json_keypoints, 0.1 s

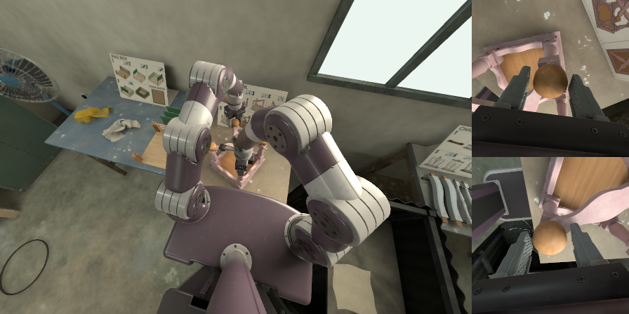R 291 66 1002, -1 -1 -100, 100 9 -1, 58. L 538 168 1001, -1 0 -100, 71 -70 -1, 58. Base. Camera 4 18 1681, 44 12 -89, 26 -97 0
{"right": {"points": [291.3, 66.5, 1121.8, 251.8, 62.0, 1002.1, 329.4, 69.3, 1001.5]}, "left": {"points": [539.4, 168.3, 1120.6, 565.6, 140.7, 1000.4, 510.5, 195.4, 1000.9]}, "base": [0.0, 0.0, 0.000]}

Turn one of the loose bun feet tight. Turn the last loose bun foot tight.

{"right": {"points": [291.6, 66.6, 1121.5, 249.7, 63.4, 1001.8, 331.8, 68.0, 1001.2]}, "left": {"points": [538.4, 168.6, 1120.9, 564.4, 140.2, 1000.8, 511.5, 197.1, 1001.0]}, "base": [-0.1, -0.1, 0.000]}
